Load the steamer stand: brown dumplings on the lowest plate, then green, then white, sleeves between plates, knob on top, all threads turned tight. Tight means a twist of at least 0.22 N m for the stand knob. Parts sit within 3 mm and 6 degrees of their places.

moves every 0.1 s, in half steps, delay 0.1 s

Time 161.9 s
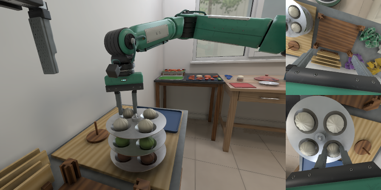C518 R486546349500600500400500495036e551472413 L462504284500600500473500404110e507464203

hold
hold
hold
R503486501500498500500
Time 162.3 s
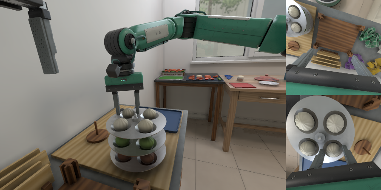C518 R486546349500600500400500495052e551472413 L462504284500600500473500404110e507464203

R501464506500496500500
R495460528501492502500
R486480561501488502500
R479506584498484501497
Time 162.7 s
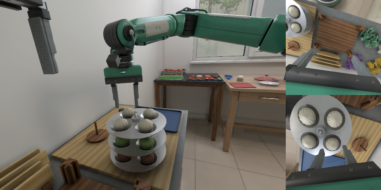C518 R485540353500600501401500490052e553470414 L462504284500600500473500404110e507464203

R475524595497484499500e518524531
R476532594500484500500
R477530591503482501500
R477530591501482502500
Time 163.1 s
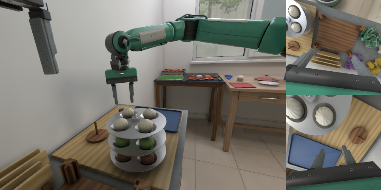C518 R479546376500600500403500476049e558476423 L462504284500600500473500404110e507464203

R477530589500484500500
R476532592500484500500
R476532592501482502500
R476530592501482502500
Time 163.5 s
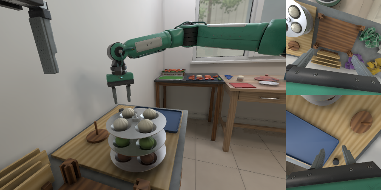C518 R474554396500600500407500463049e561483427 L462504284500600500473500404110e507464203

R477530589501484502500
R478534587501484502500e489526494
R478540582501484502500
R483542565500486500500
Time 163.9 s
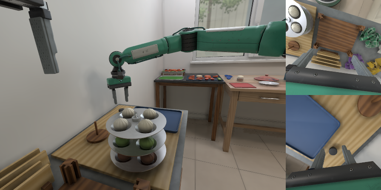C518 R468562415500600500412500452049e560489427 L462504284500600500473500404110e507464203

R491544539500488500500
R497532517503492501500
R502514504
hold
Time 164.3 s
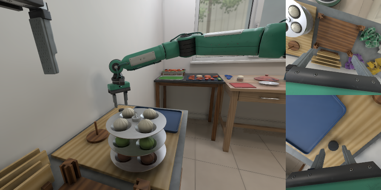C518 R467569421500600500415500447049e558493426 L462504284500600500473500404110e507464203

hold
hold
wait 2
R501496497
hold
